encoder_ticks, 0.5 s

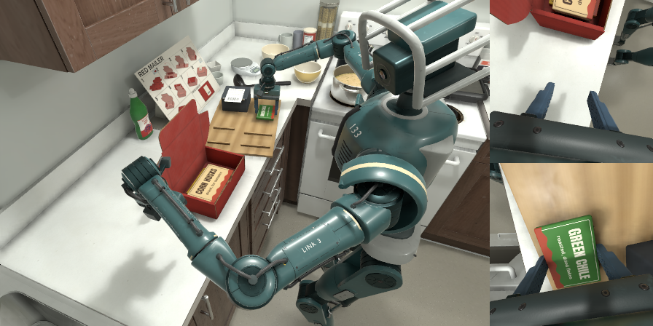R joints 106 58 -124 84 101 -71 -81, 498 -398 35, 1 1 -100, 98 20 1, 77. L joints 80 55 -62 81 93 -102 -64, 512 332 160, 0 -23 -97, -100 0 0, 55. Torso joints 443. Base. Camera 148 690 788, 29 -67 -69, -93 -37 -3
3257,2711,636,3002,3201,1245,1130,77,2955,2677,1339,2971,3108,884,1322,55,443,0,0,2048

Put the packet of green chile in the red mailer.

3332,2702,684,3040,3217,1135,1191,69,2955,2676,1339,2970,3108,884,1321,55,443,0,0,2048
